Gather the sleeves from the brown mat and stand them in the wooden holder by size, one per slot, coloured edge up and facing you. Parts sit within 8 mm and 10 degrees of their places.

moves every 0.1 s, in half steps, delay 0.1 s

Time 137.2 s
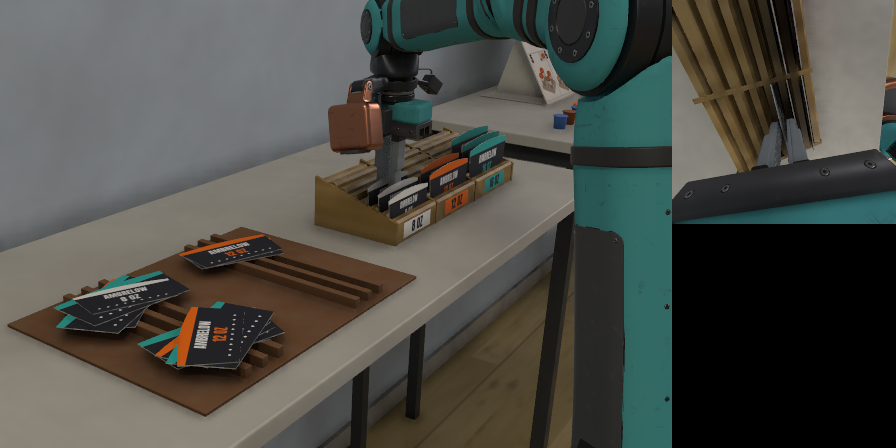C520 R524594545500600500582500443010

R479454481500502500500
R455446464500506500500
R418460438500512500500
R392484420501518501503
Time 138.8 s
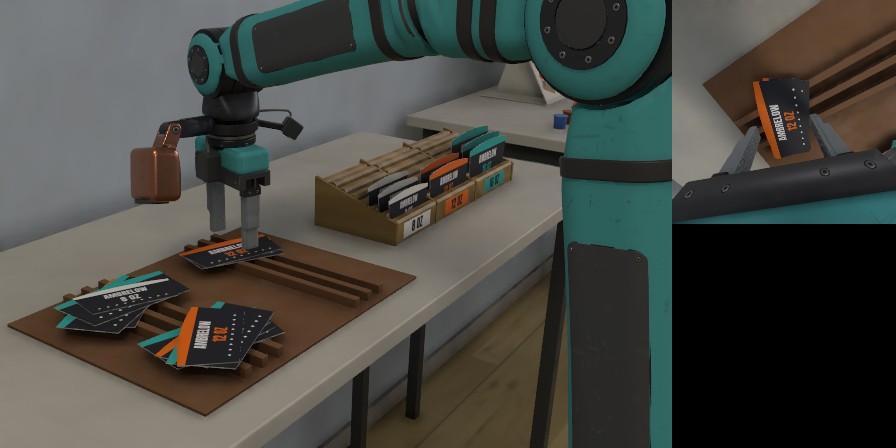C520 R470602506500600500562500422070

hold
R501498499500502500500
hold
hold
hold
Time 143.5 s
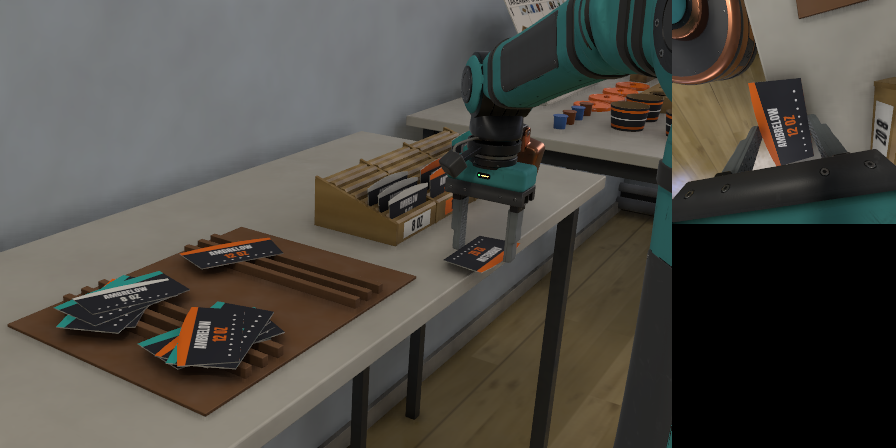C520 R556608514500600500417500556065

R501502499500500500510
hold
hold
R500498497
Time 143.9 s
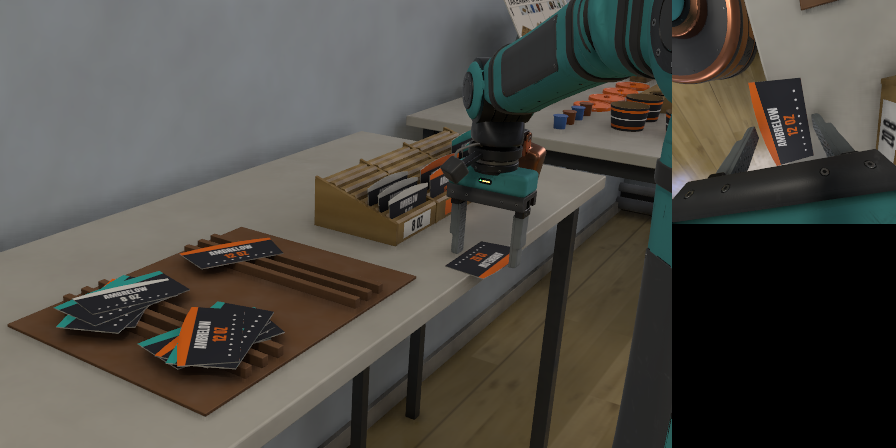C520 R557610514500600500417500556075

hold
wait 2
R501492499505500507500
R501488499511500515500
R504482496520500529500
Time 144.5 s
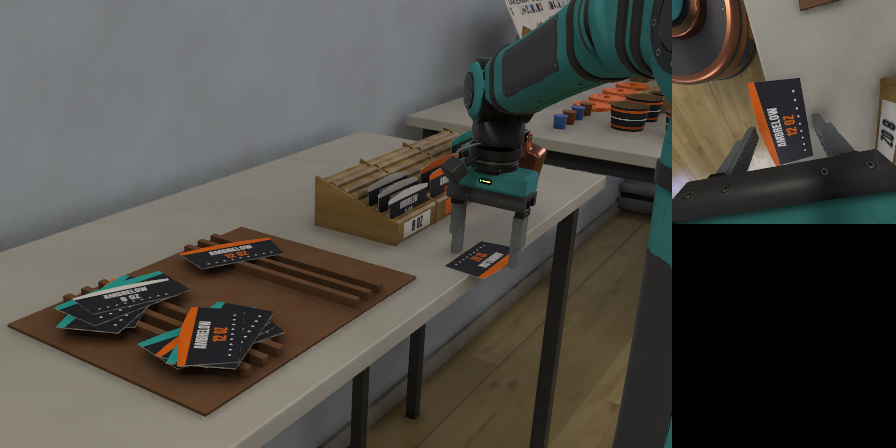C520 R557609514498600501417498556075

R505482494526500537500
R510484493530500544500
R512488492532500545500
R514492491532500545500
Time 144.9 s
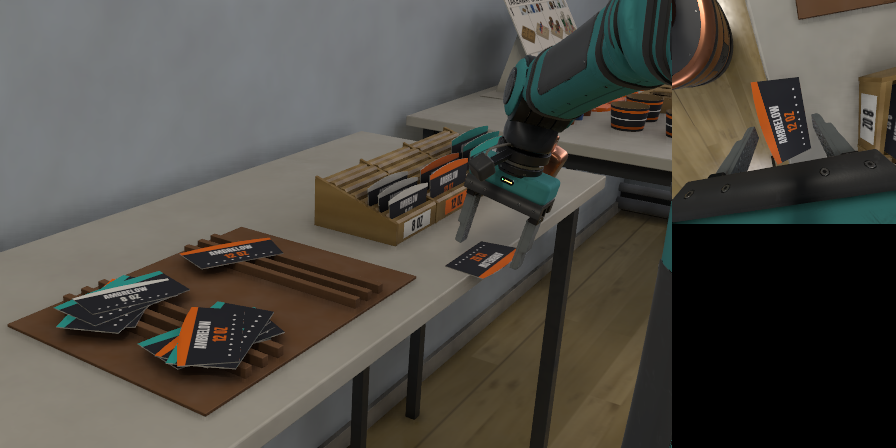C520 R558607513477596515420473554075

R515494489532500545493
R515498489532502545500
R515498489532502545493
R514500488532502545500
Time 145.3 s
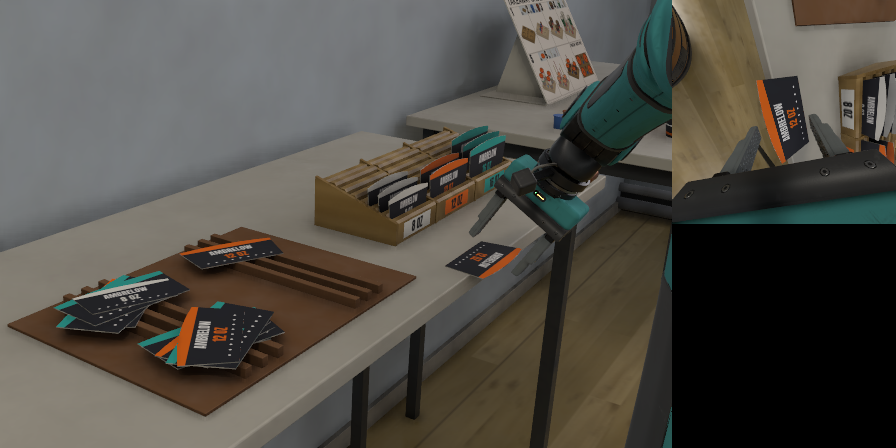C520 R560607512453583531431444546061

R512500490532500545493
R511502491532500545500
R508504494532500545491
R504506496532500545500
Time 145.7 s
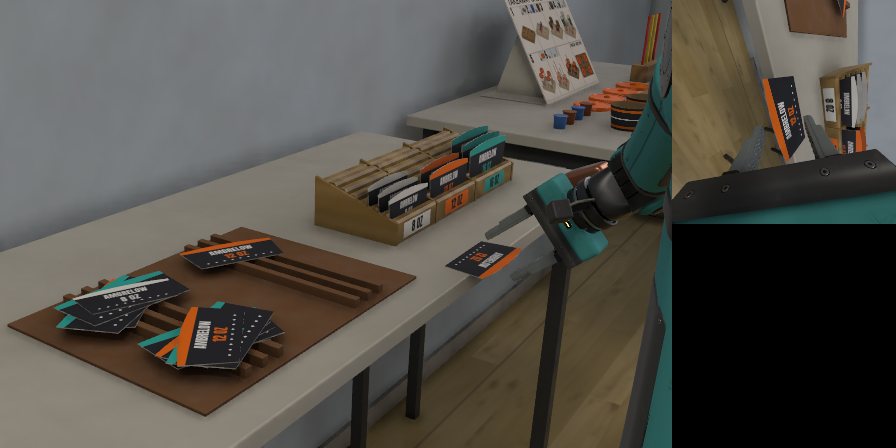C520 R562607510433558545452419533045

R501504499532500545491
R494502503532500545500
R490498507530500544494
R485496511526500540500
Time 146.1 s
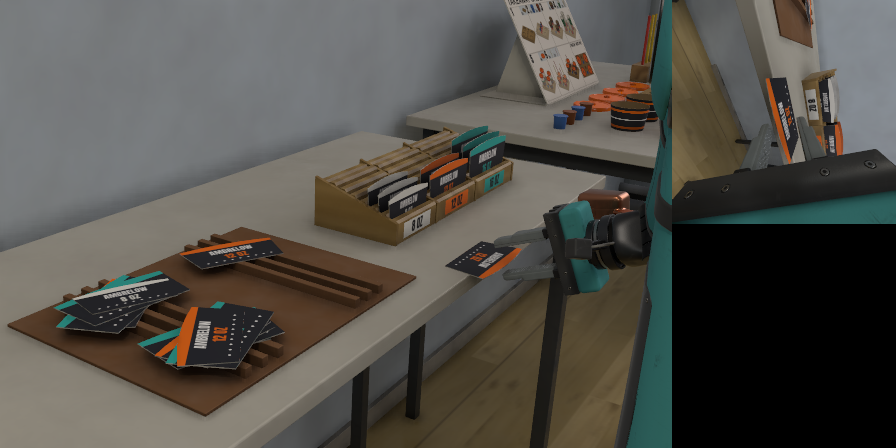C520 R561608511422534552471406519030

R485496511520500532500
R489496506512500519500
R494496500506500511470
hold
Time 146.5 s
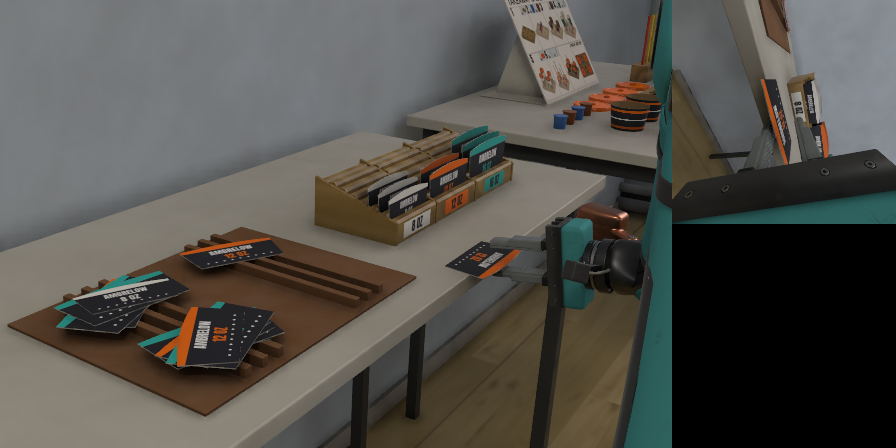C520 R559608513418515555487401508019

R500498497
R500498497500500500500
hold
hold
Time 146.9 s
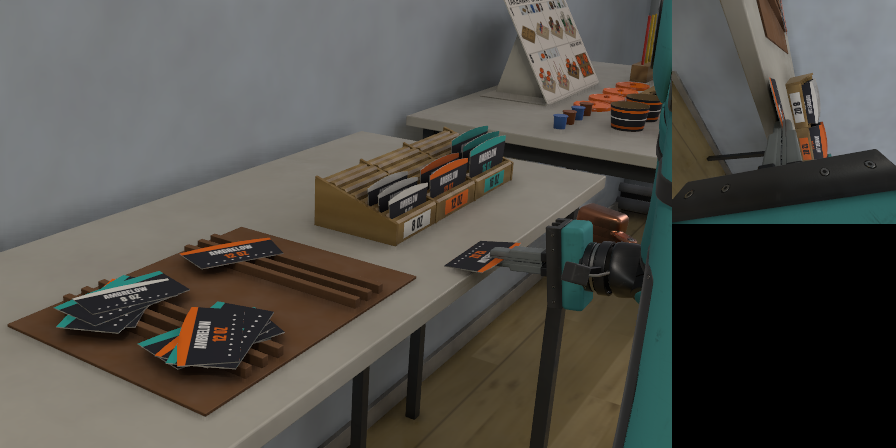C520 R559608512418514555489401508000

R501498499
hold
R501492499
R500480497
R497460506504498487500
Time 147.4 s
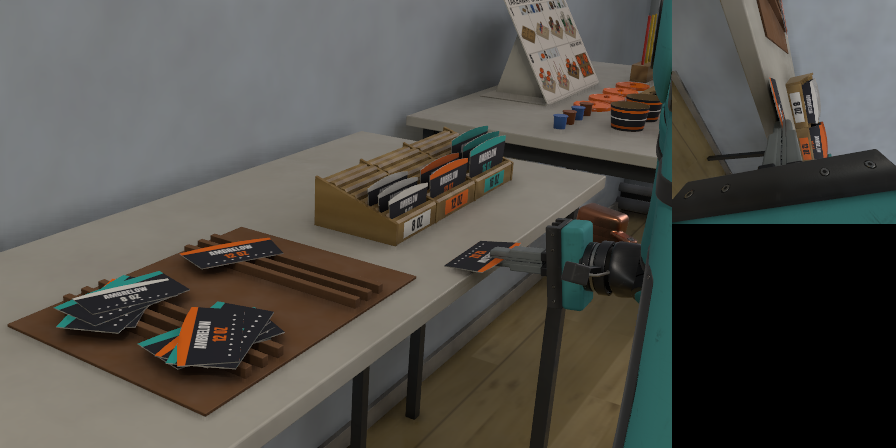C520 R559608513418514555489401508000

R495438520508494467500
R493426534519488444500
R492428541529482427500
R491438546538474418500
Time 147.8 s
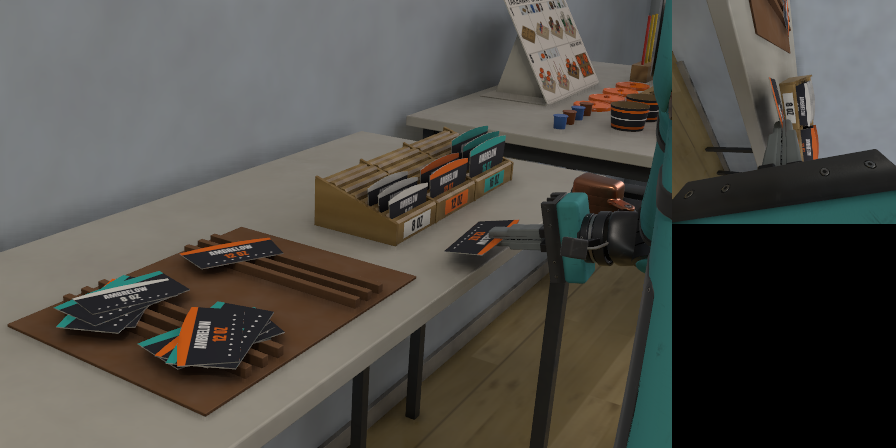C520 R558600515419524554474404503000

R491446546542466416500
R488450549542458416500
R488452551539454419500
R487454553538448421500
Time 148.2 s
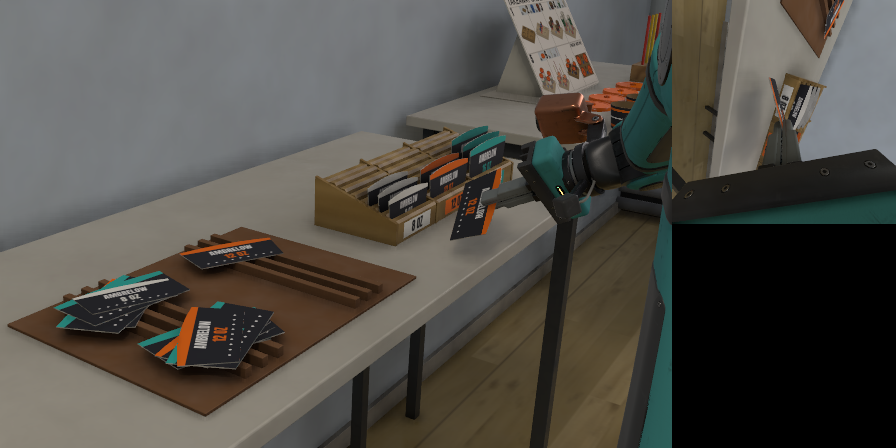C520 R556591523428550548435428475000

R487456556535444423500
R484458559531438428500
R483460560528434431500
R483464563524430432500
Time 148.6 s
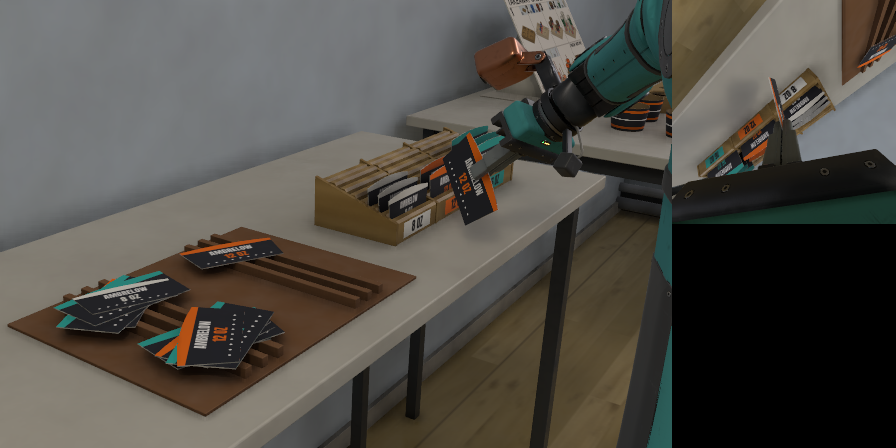C520 R554584533441571539425470441000

R481464562521428435500
R480466563516424438500
R480468563512422440500
R479472565506418443500
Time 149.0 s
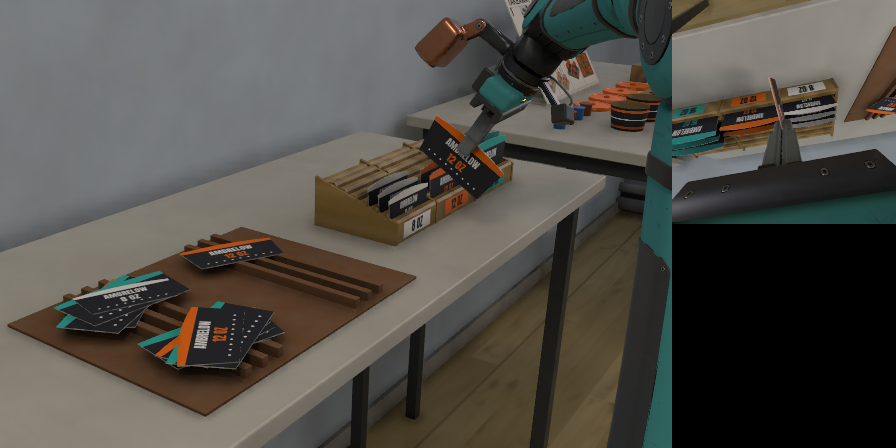C520 R550578545460588526457507410000

R480474563503416446500
R480478560498412449500
R480480557494410454500
R480484555491408459500
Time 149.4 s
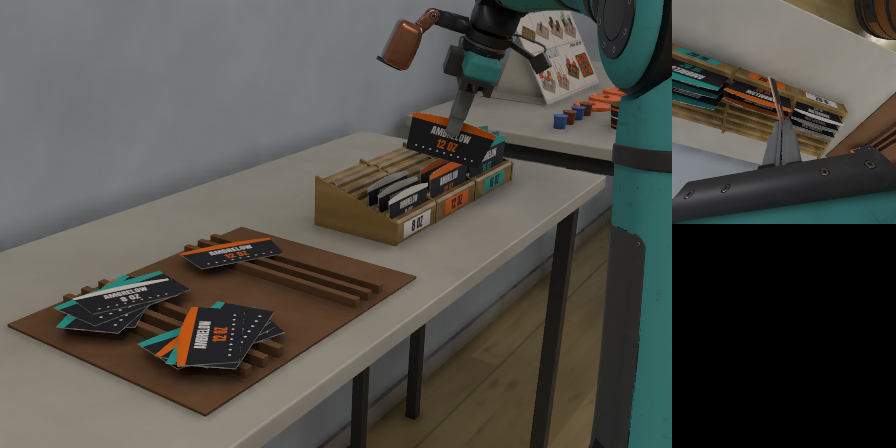C520 R547574555478596515502515401000

R481488553491408465500
R485492552492406473500
R487496553493404480500
R492502547497418489500
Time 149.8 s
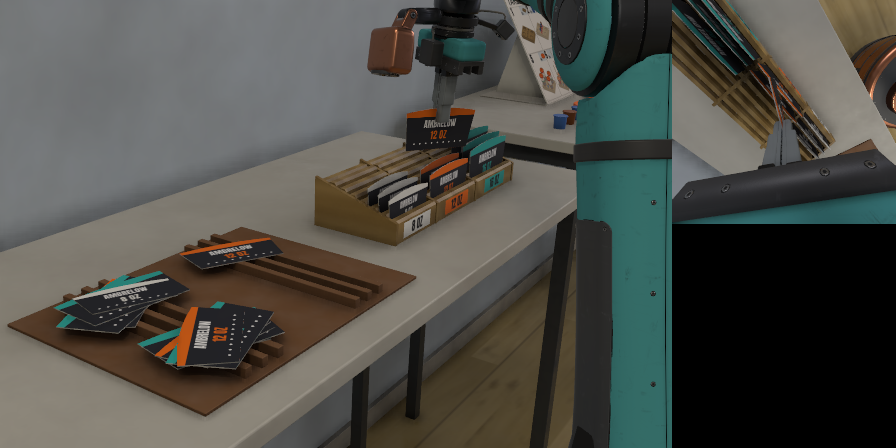C520 R544572564495600503555505416000

R493512534498446496500
R497514519500474497500
hold
hold
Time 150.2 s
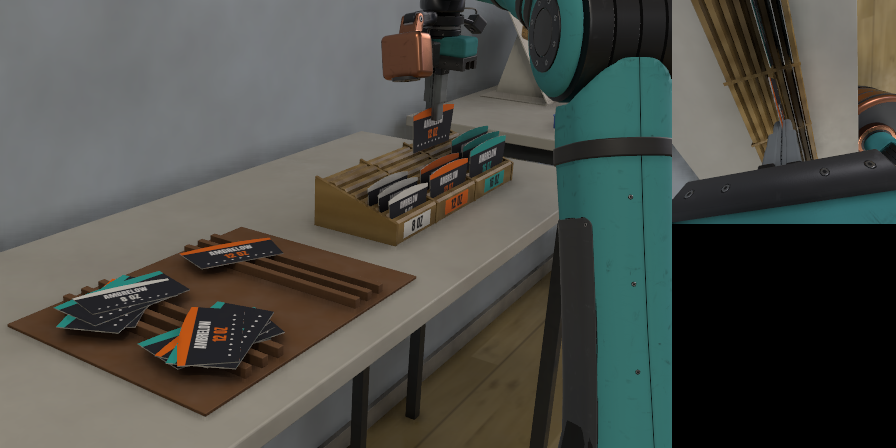C520 R543574571499600500582500443000

hold
R500498497500500500500
hold
R501500499
R503516497
R503536497
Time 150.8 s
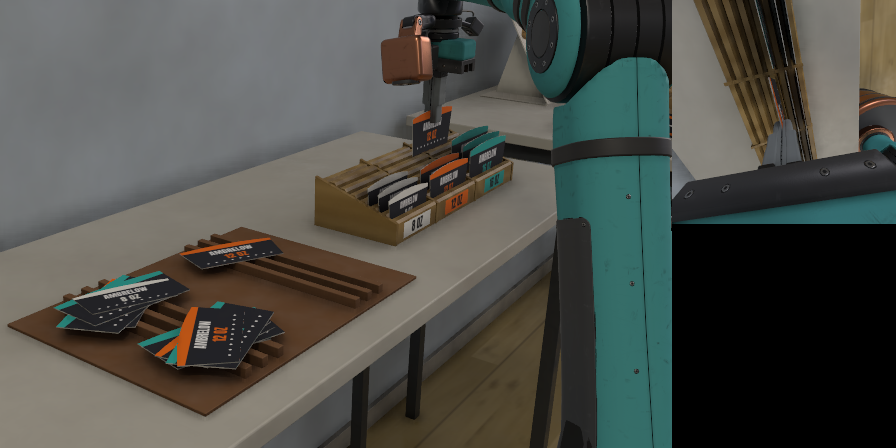C520 R543575572500600500582500443000

R501548496
R500550497
R500546497
R500542497
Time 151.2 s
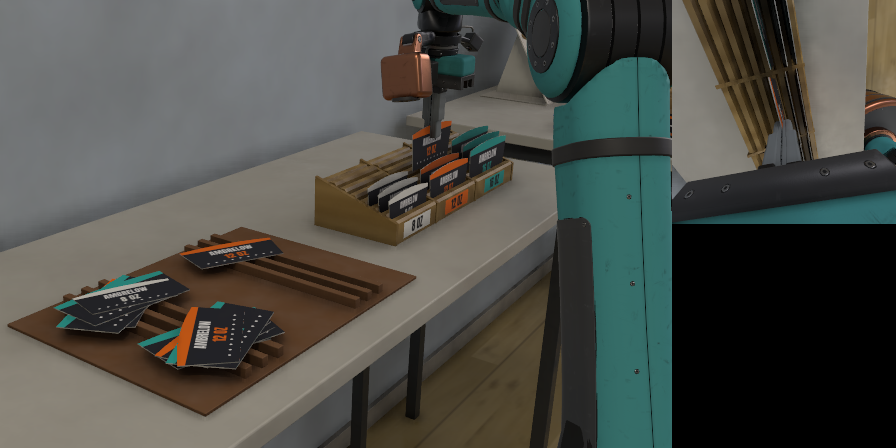C520 R543582571500600500582500443000

R500540497
R500536497
R500528497
R501518499
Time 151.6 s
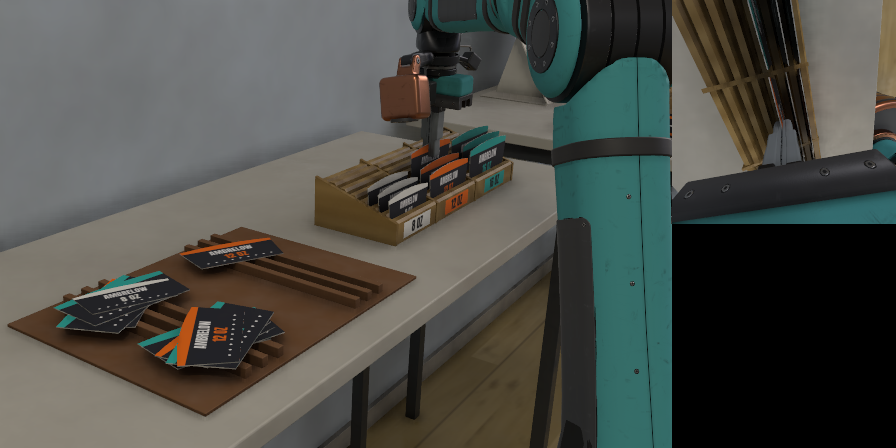C520 R543590571500600500582500443000

hold
R501502499500498500510
hold
hold
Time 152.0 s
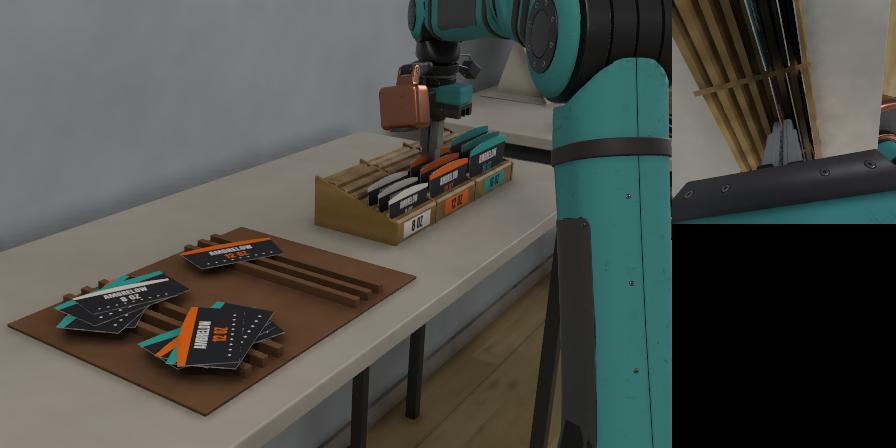C520 R543592572500600500582500443010

hold
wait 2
R501484496
R498470493
R481448477500504500500
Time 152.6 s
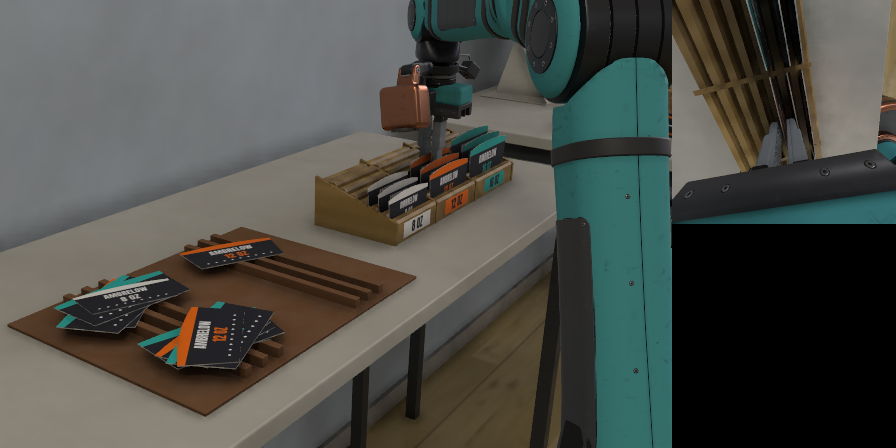C520 R543592572500600500583500444010

R457436458500506500500
R423446427500514500500
R398468404501520501500
R382490386501522501500
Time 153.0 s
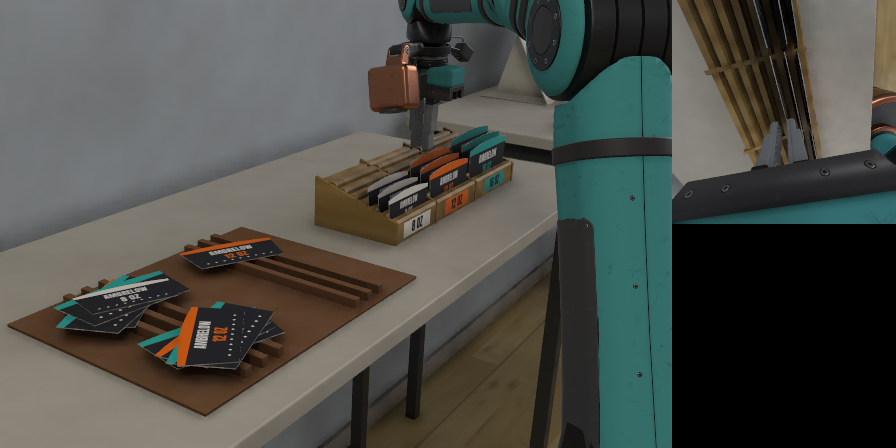C520 R537584566500600500581500441010

R375502379500522500515
R373510378500522500500
R373514378499522501523
R375520379499522501500
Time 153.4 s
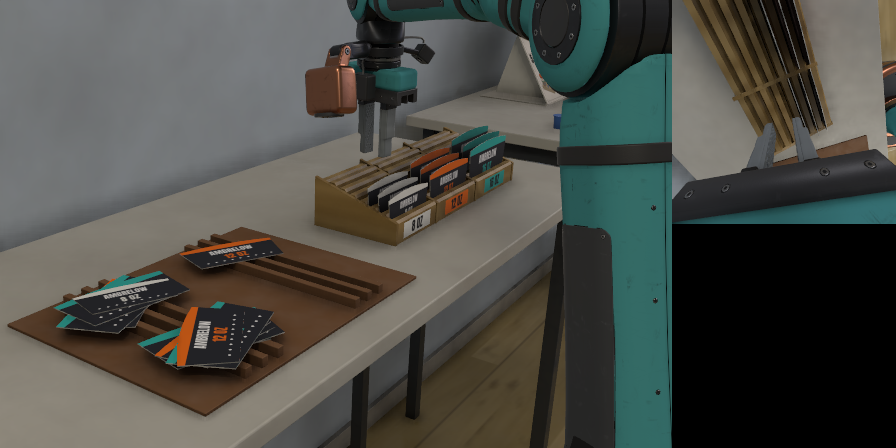C520 R516583547501600500572500431025

R375524379499520501515
R375528379499520501500
R376534381500522503512
R379540383500522503500
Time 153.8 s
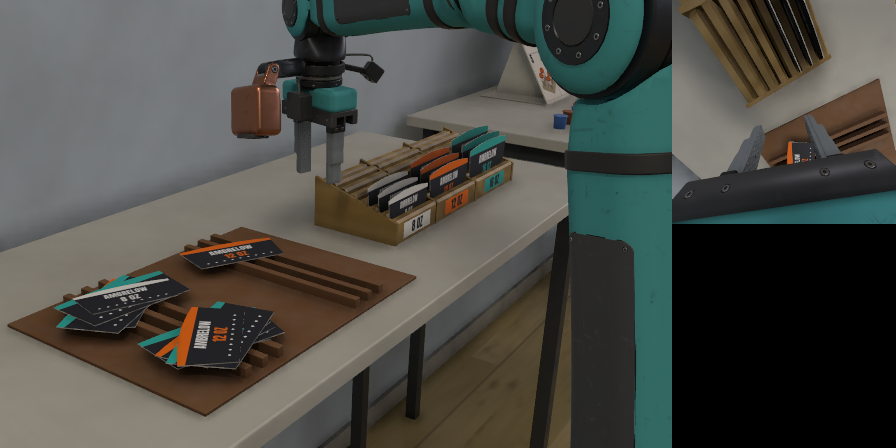C520 R495587528501600500563500423056

R385550389500522503500
R403556408499518501500
R426558430499512501500
R457550458
